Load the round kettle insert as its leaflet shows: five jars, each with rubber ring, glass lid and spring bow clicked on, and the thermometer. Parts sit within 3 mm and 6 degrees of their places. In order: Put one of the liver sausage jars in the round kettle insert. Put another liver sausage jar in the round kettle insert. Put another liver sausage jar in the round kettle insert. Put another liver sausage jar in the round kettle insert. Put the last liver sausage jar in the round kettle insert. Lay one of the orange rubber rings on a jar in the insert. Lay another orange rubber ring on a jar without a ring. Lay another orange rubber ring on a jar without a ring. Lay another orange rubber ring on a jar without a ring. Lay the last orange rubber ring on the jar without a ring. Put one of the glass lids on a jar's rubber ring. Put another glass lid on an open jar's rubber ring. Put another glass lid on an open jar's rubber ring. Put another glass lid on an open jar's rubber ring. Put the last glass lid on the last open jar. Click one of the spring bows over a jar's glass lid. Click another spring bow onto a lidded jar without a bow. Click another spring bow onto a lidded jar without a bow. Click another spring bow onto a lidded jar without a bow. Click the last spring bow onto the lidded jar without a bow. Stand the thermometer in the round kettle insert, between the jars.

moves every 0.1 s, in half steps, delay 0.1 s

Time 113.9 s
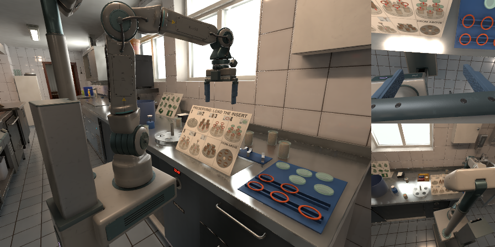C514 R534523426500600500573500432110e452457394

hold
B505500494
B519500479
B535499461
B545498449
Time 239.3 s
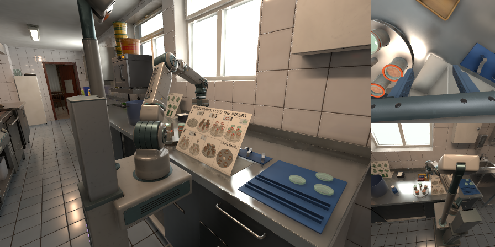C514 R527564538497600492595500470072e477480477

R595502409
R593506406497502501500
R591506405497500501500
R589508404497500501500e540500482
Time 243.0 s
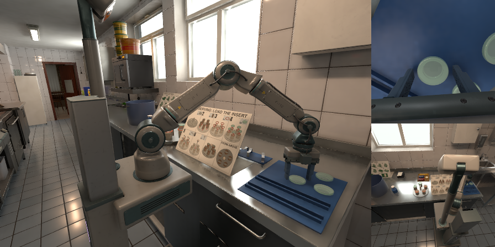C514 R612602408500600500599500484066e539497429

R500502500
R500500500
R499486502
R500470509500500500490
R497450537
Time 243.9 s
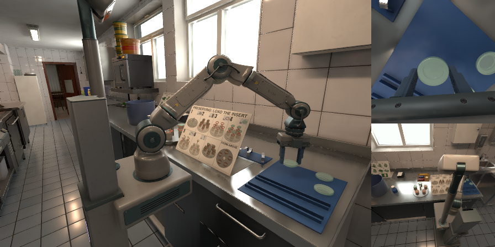C514 R610589424501600500599499484057e533490435

R470466626
R462466623500498500500
R456468622
R449470621
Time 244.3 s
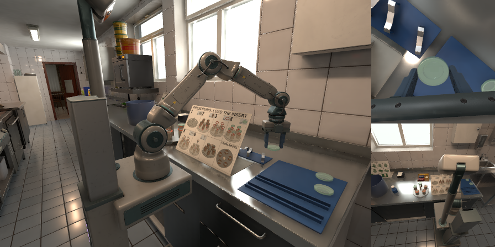C514 R604582450501600500599499485057e524486447

R442472619e450482547
R435474615
R429476612
R425476607
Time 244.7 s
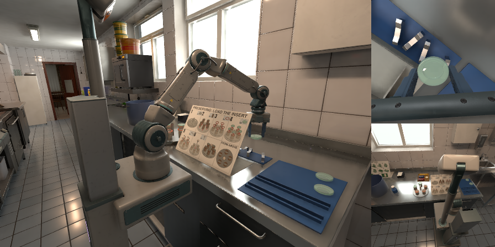C514 R591576474501600500599499485057e514482456

R422478605499502502500
R418480603
R415482601500504500500e445490531
R412480597e442490529
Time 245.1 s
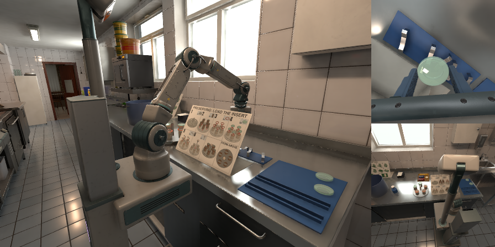C514 R575572497500600499599500484057e503478462

R408480597500504500500
R409482595
R407482594
R405482591
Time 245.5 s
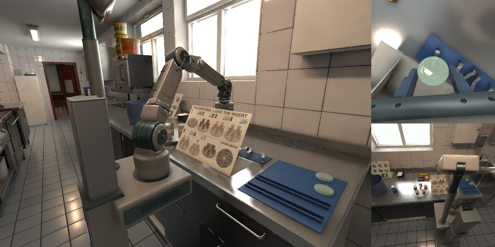C514 R557568517501600500598499481057e491477467

R401482589
R398484582
R392488576e449502521
R386490566500496500500e444500517
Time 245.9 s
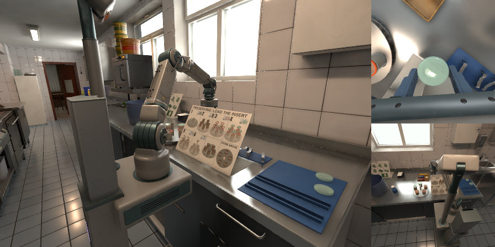C514 R536564535500600500598500482057e482477472

R379492558500492500500e447498509
R374498543502490501500e447494500
R371502532502490501500
R370504522500488500500
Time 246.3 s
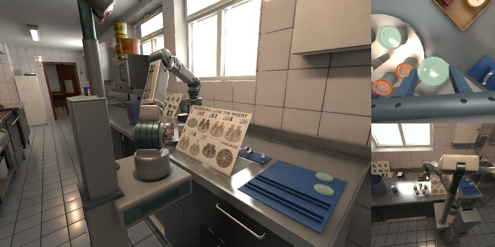C514 R510564546500600500599500487057e471476474

R369506515499488502500
R369510508499486502500
R366512504500486500500
R367516503500486500500
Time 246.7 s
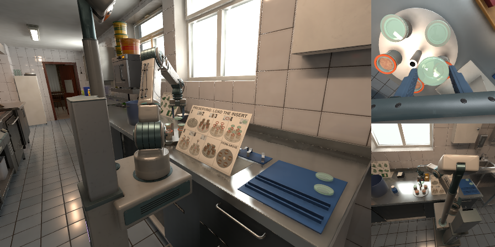C514 R483565550500600500600500496057e461474472

R371522500500486500500
R393530499500488500500
R414538497499490502500
R451538497
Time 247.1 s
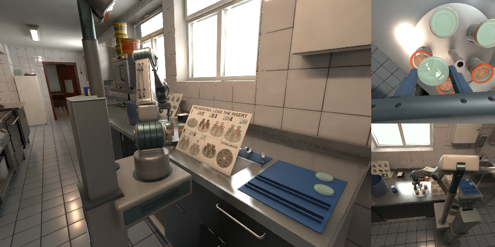C514 R458570550501600500600499505057e452474470

R478530499
R496516500
hold
R500500500
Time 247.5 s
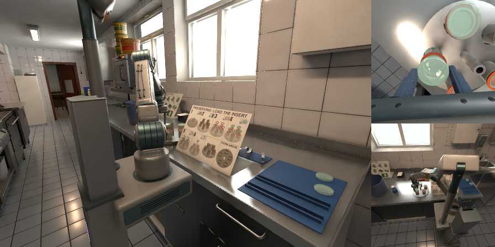C514 R454576550500600499600500507057e449476472

hold
R500500500
R502508501501500498500
R502516501e490506506
R502522501
R500522500
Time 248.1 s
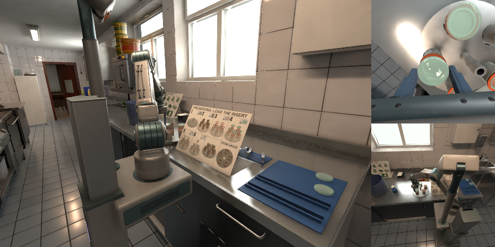C514 R454578550500600500600500507057e448477473

R503518499
R500514500
R500508500
hold
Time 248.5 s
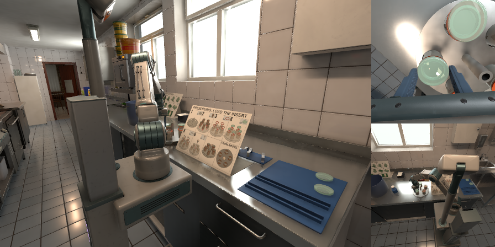C514 R454582550500600500600500507057e448478475

hold
hold
R500502500500500500514
hold
hold
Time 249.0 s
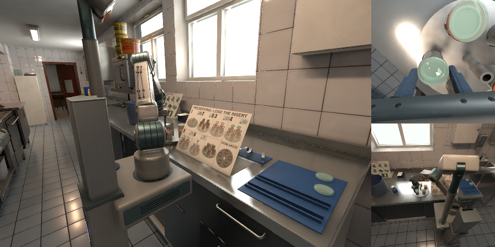C514 R454582550500600500600500507063e448478475

hold
R501492498
R501478498
R510462487498502499500
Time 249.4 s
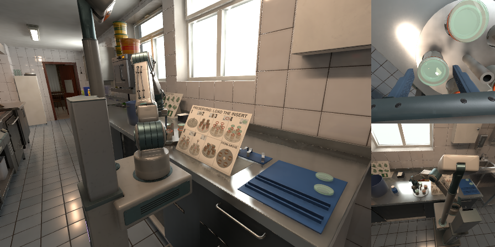C514 R454582550500600500600500507071e448478474

R523452465493506501500
R542456434487512499500
R560472407480516498500
R569488392477518501500
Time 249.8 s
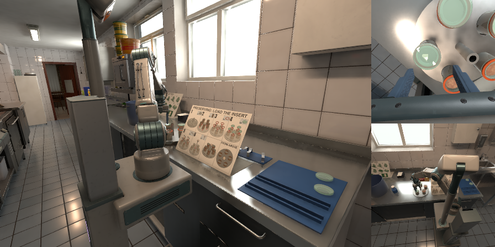C514 R458573543500600495600500502071e450473468

R572496387476520502500
R573500385476520502500e524478463
R573502385477520501500e522482466
R572504387477518503500e524484470
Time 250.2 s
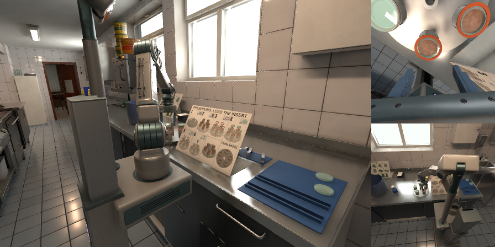C514 R472572520497598480599500489071e456467460

R573504388477518503500
R575504389479518504500
R572506389479518504500
R574506390482516503500
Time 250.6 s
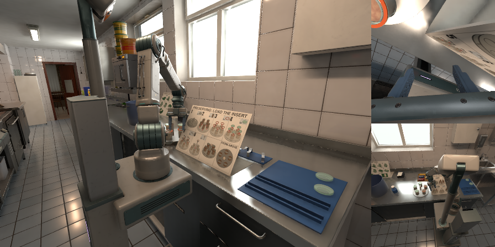C514 R487573497491594466597500476071e462464453

R573506392484516504500
R573504392485514505500
R575504393486514504500e526500494
R577506394489510503500e525500496
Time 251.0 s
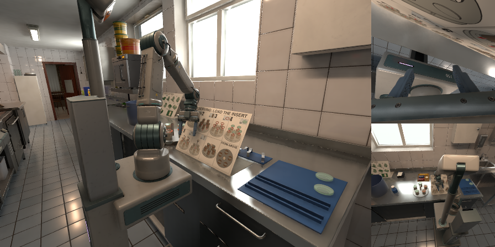C514 R502574474483589457593501464071e468463450

R578504395493508501500e530500496
R581502399497506501500e533500491
R583502400501504498500e534500489
R586502402505502496500e534502485
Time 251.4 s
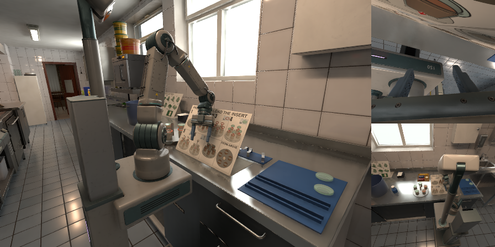C514 R517574452478586454591501458071e474463448

R588500405507498495500e535502483
R594498408511494493500e537504484
R598498413514492492500
R602502418517490491500
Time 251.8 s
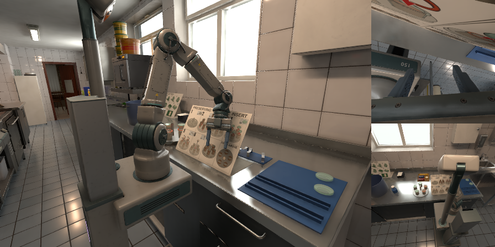C514 R535575432481589459591501458071e482463445

R608504424518488492500
R613506431518488492500
R617508436518486492500
R621512442518484492500
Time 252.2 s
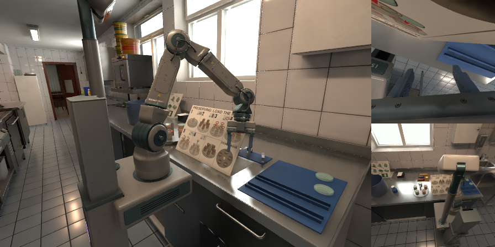C514 R556575416487594469594501465071e494466443

R622516448518484492500
R624518456518484492500
R627520459517484494500
R627522462517484494500
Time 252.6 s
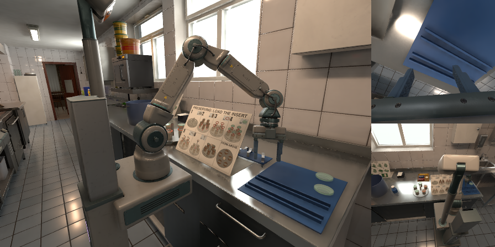C514 R580578404494598481597501475071e512473437

R626524464517484494500e591566458
R625528466516484496500
R625532470516484496500
R612540474514486496500
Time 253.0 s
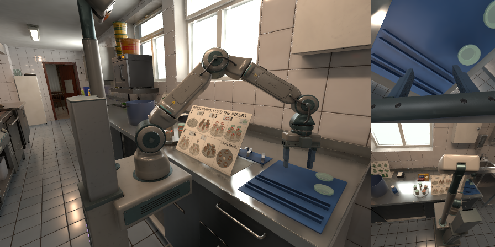C514 R605583396498600491599501486071e532487428

R591546478512488495500
R561546486508490498500
R533538494
R515524502502498497500
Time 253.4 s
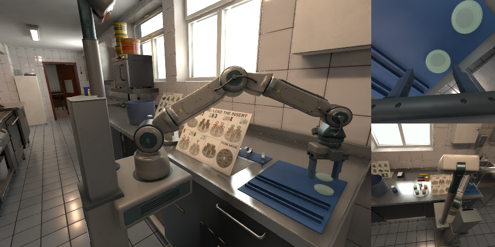C514 R624591391499600499600501494071e545504418

R505510503
hold
R500500500500500500500
hold
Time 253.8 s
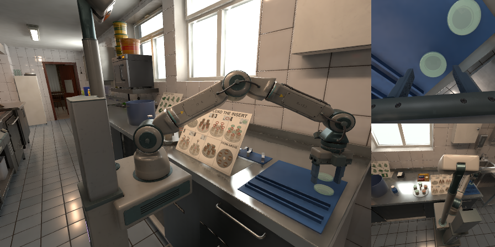C514 R626595390500600500600500495071e547506417

hold
R502508501
R502516501
R500528500
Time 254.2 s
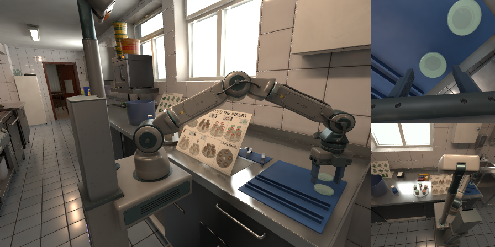C514 R626596391500600500600500495071e547507417

R497534501
R499532502
R502520501500500500478
R500508500
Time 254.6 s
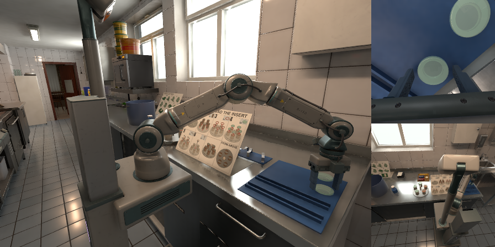C514 R626602391500600500600500495071e548509417

hold
hold
hold
R499488502
R496470507
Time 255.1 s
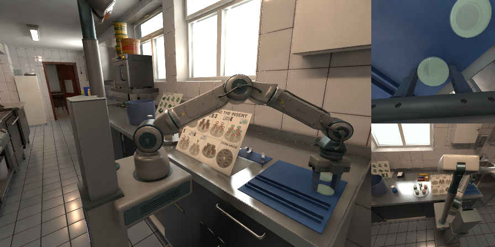C514 R626602391500600500600500495057e548510417

R488450533
R479438564500502500500
R469440595e460444562
R463450610500502500500
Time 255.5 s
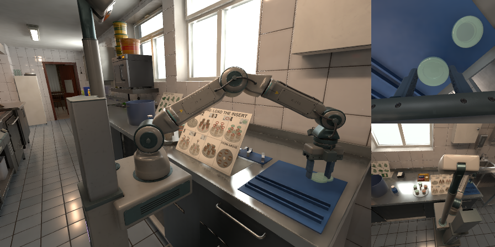C514 R623592400500600500600500494057e544503421

R459460617500502500500
R458462619499502502500
R455464619499502502500
R453466618
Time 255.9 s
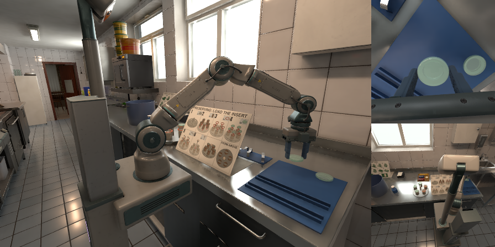C514 R615583424500600500600500493057e535492434

R450468616500502500500e449466554
R448468615e449470554
R444470615502502501500e447472548
R440472613
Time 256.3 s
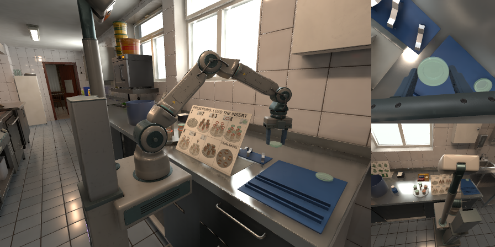C514 R604577449501600500600499491057e524485446

R437474611
R433476609
R430478607499502502500
R426478605
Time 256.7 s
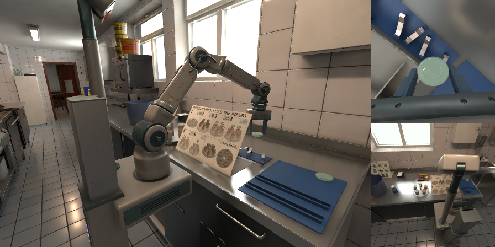C514 R591572472500600500600500491057e513479453

R424478604
R421478602500500500500e446488529
R420480600e446490529
R417482600500502500500e450494527
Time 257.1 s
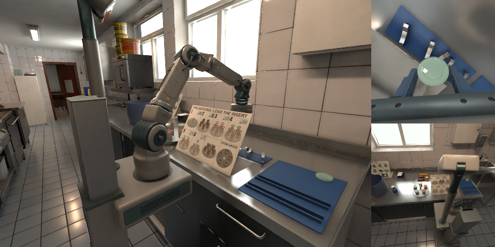C514 R576567493500600500599500490057e502476459

R417482600e456496525
R416482599e457498526
R415482597e459500527
R412484595500502500500
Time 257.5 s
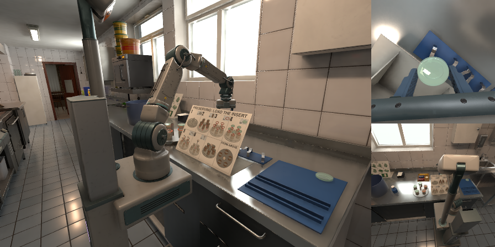C514 R558563515500600500599500489057e492475465

R407486590
R403488585
R396490577
R391494567500498500500
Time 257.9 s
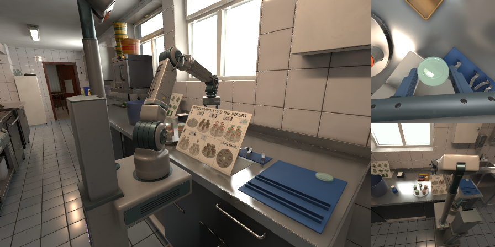C514 R539561533500600500599500488057e483476470

R382498553500496500500
R377502538502494501500
R374506520502494501500e442484488
R372510503500494500500
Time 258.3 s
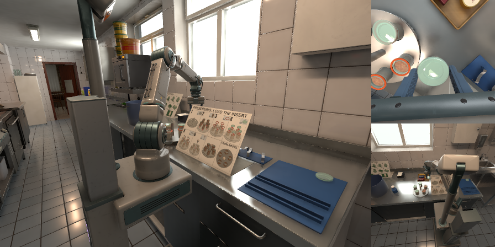C514 R514561544500600500600500491057e474475471

R373516485
R374520470499496502500
R381526455
R391532449
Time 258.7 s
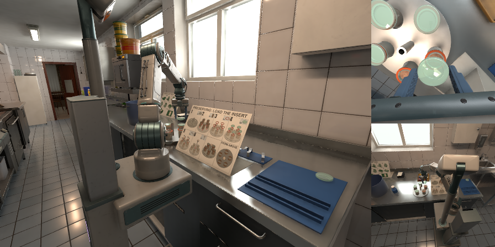C514 R488565540500600500600500494057e463470465

R410540451
R432544461
R461538475
R481530489500498500500
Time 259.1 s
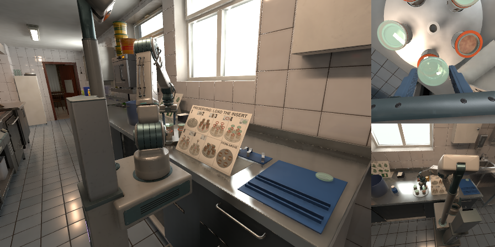C514 R471573531500600500600500494057e457467459

R495516497
R499506497500500500500
hold
hold
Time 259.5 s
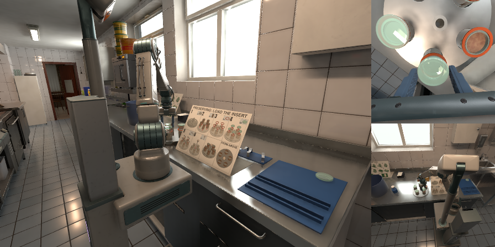C514 R469576530500600500600500494057e456467459

R501506503
R501516503
R502522501
R501524498
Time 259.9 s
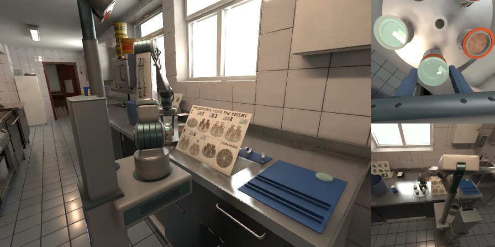C514 R469578531500600500600500494057e456467460

R501520498e491508511
R500516500
hold
hold
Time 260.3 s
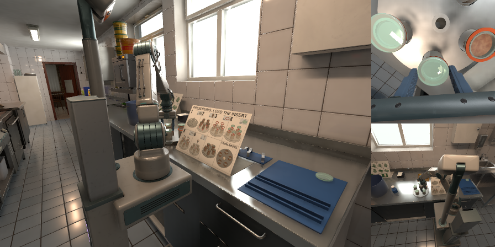C514 R469582531500600500600500494057e455469462

hold
hold
R500502500498500499514
hold
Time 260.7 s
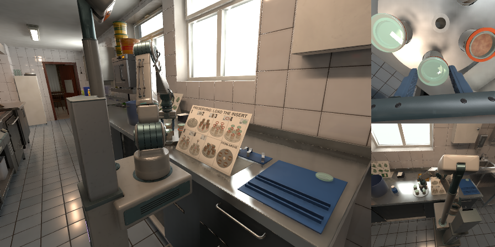C514 R469582531500600500600500494057e455469462

R500502500500500500500
hold
R501492498
R501478498
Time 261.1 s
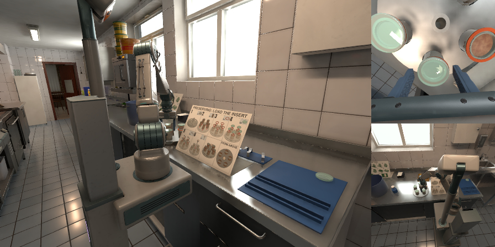C514 R469582531500600500600500494071e455469463

R511452493497504501500
R527424481493512501500
R549410466486520501500
R568408454480528502500
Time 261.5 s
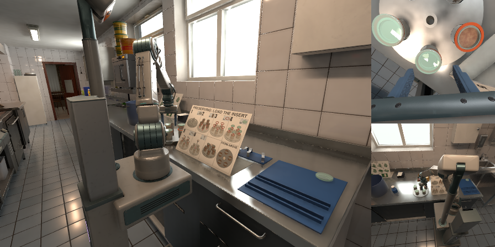C514 R473570528499600497599500489071e456466458

R582412445477532503500
R591418441478534506500
R594424441480534507500
R597428443483532506500
